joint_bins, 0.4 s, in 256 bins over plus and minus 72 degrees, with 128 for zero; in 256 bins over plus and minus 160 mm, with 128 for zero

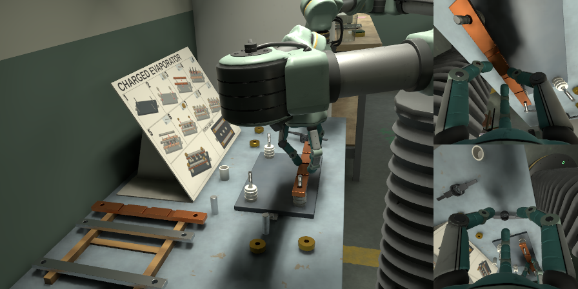R joints 96 32 -92 111 -120 108 80, 450 -118 966, 0 -1 -100, -81 58 0, 45, tips 0 -30 146, 26 15 147, -26 15 146. L joints 87 45 -90 131 -126 106 70, 367 171 916, -1 -4 -100, 95 31 -3, 36, tips 0 12 146, 30 -17 147, -26 -18 147. Torso joints 348. Base. Camera 77 886 1289, 54 -74 -39, -82 -56 -8

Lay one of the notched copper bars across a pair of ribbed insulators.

128 128 128 128 128 128 128 81 128 128 128 128 128 128 128 128 128 128 128 128 128 128 128 128 96 128 148 128 132 126 128 126 126 128 128 128 128 128
